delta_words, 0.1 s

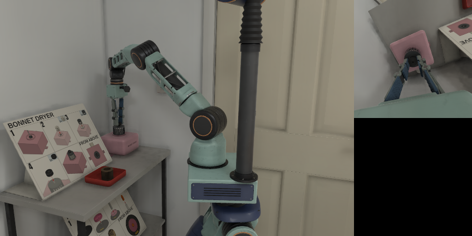R -294 368 1545, 0 100 0, -49 0 -87, 27. Base. Camera 527, 0 22 97, 100 0 0

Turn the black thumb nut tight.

R cw 6 close 8 B500500500
